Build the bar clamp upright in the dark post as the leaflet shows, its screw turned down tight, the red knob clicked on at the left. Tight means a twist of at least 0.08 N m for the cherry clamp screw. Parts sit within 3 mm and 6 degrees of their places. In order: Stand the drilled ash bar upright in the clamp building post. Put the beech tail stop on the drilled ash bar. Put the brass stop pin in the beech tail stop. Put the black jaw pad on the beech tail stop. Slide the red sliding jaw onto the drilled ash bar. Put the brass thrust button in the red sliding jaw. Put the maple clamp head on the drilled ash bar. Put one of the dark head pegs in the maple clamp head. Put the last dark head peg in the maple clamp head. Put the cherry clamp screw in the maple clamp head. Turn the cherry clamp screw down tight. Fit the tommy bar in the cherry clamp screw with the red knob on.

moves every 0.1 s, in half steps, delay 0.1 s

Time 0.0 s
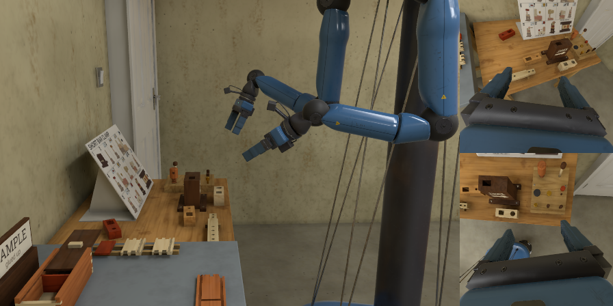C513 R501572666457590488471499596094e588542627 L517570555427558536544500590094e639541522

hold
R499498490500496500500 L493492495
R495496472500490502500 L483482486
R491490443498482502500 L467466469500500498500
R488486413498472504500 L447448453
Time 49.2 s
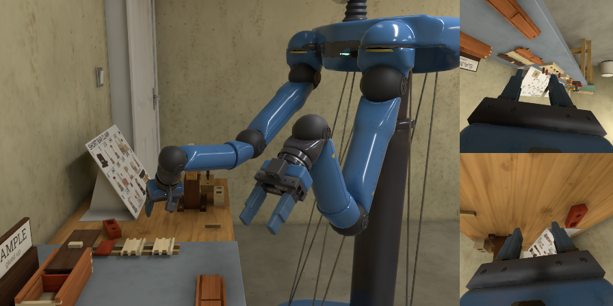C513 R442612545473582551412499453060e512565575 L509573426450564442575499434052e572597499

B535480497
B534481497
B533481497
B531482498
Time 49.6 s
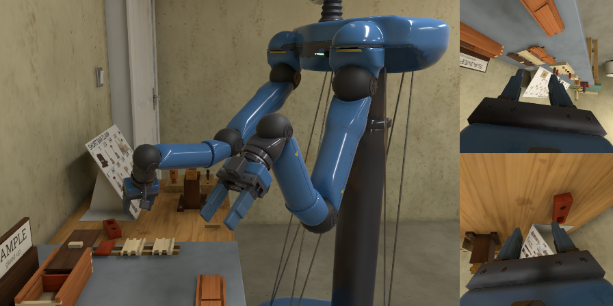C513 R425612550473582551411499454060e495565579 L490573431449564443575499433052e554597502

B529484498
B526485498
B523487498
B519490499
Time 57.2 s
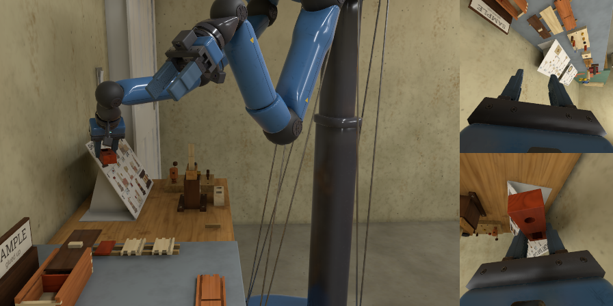C513 R405569558474582551410499456038e475508584 L470513435449564443574499433052e533538505

R500460500e500462502 L500462500e500462500
R500464502e500462502 L500464500e502462502
R500464502e500462500 L500464502e502462502
R500464500e500460500 L502464502e502462504
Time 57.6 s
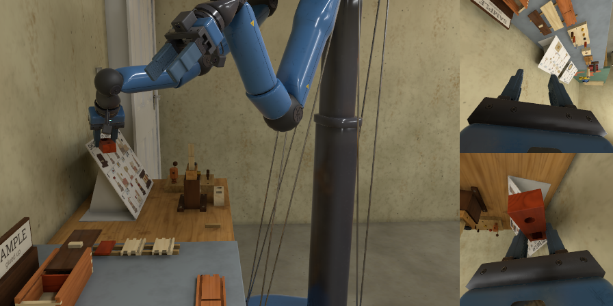C513 R405560558474582552410500456038e475497584 L470504435449564443574499433052e534528505

R500470500e498458498 L502470500e507466505
R500480500e500468498 L500480500e505474506
R500488500e500486500 L500488500e502486502
hold
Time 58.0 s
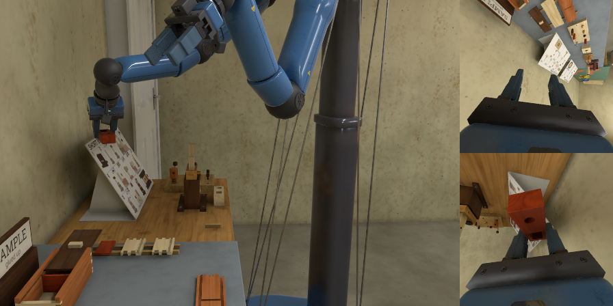C513 R405555558474582552410500456038e475490584 L471499435449564443574499433052e535522506

hold
hold
hold
R502498500
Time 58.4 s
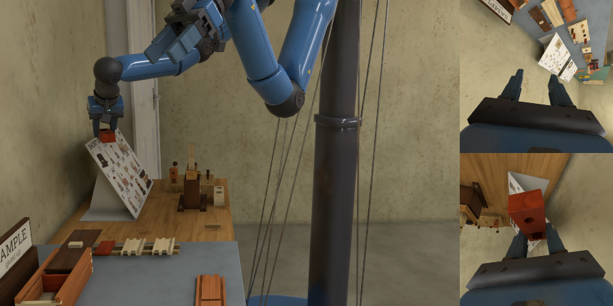C513 R405555558474582552410500456038e475490584 L470498435449564443574499433052e534522506

R498498500500496500500
R486498501500488500500
R470498505500476502500
R456500506500460502500
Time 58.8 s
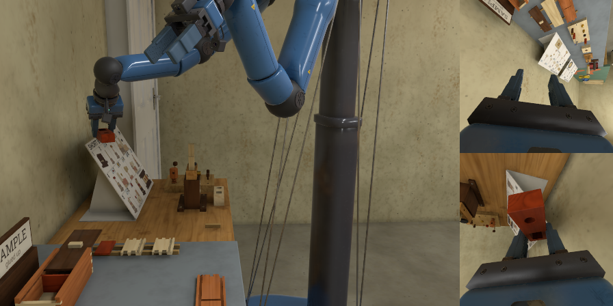C513 R402554558471582550414499450038e475491584 L471498435449564443574499433052e534522506

R453502510500446500500
R463502515500438500500
R478502524500436500500
R499502528500436500500
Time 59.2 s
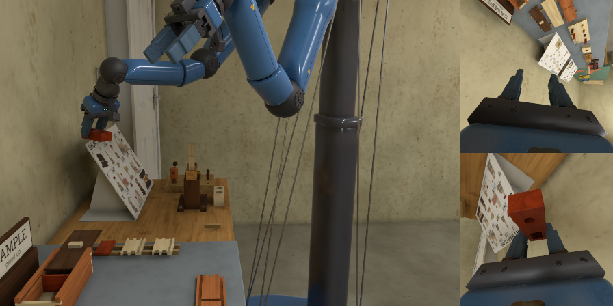C513 R394555561453582533441499419038e479503593 L470498435449564443574499433052e534522506

R517502533500436502500
R533504535500434502500
R546506540500434500500
R560506545500436500500
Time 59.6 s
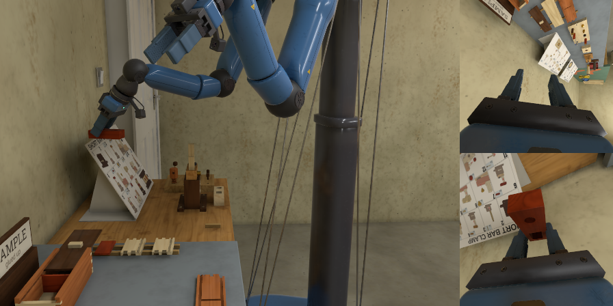C513 R400557570442582503494499400038e497523615 L470498435449564443574499433052e534522506

R571508548500436500500
R581508551500434500500
R589510552500436500500
R593510552500436500500
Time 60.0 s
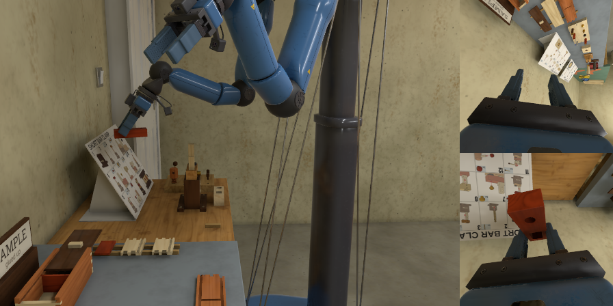C513 R418558581448582475542499409038e516531632 L470498435449564443574499433052e534522506

R595512553500436500500
R598514555502438500500
R598514555502438500500 L500500500
R598516555500436498500
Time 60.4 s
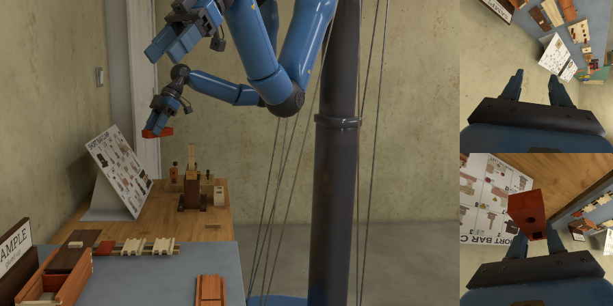C513 R439561593464581454579500439038e535532640 L471498435449564443574499433052e534522506

R595518553500434498500
R589516554502434500500
R579518553502438498500
R564522544502446498500
